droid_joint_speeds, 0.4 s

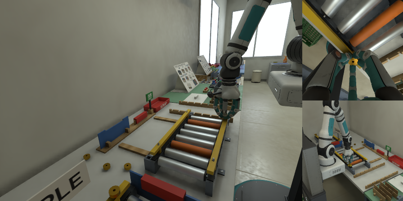R joints -26 14 145 0 21 119, 337 135 103, 0 0 -100, -7 -100 0, 22, tips 0 -16 146, 15 -8 146, 13 16 147, -12 17 147, -10 -14 144. Torso joints 717. Base. Camera 294 873 421, 50 -81 -31, -86 -50 -8

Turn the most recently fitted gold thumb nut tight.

[0.00, 0.00, 0.00, -0.01, 0.00, 0.02, 0.84, 0.000, -0.011, 0.005, 0.015, -0.009, 0.008, 0.014, 0.013, 0.008, -0.011, 0.019, 0.008, -0.011, -0.009, 0.003, 0.000, 0.000, 0.000, 0.000]
